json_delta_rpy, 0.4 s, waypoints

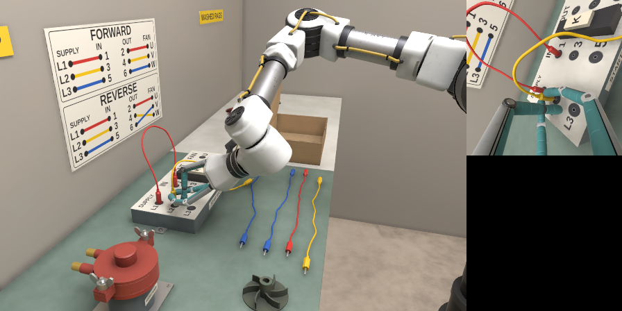R 675 -64 78, 81 -18 -56, -54 14 -83, 20, tips 0 28 181, 10 -1 198, -11 0 199. Base. Camera 313 638 514, 27 -88 -40, -96 -29 0

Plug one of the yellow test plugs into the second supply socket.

{"arm": {"position": {"x": -1.3, "y": -1.5, "z": -7.4}, "rotation": {"roll": 0.1, "pitch": 0.0, "yaw": 8.0}, "grip": 0.03, "thumb": {"thumb_x": 0.0, "thumb_y": 0.4, "thumb_z": 0.0}, "index": {"index_x": -10.1, "index_y": 1.4, "index_z": -2.2}, "middle": {"middle_x": 11.3, "middle_y": 1.4, "middle_z": -2.8}}, "base": {"forward": -0.1, "left": -0.3, "turn_left": 0.0}}
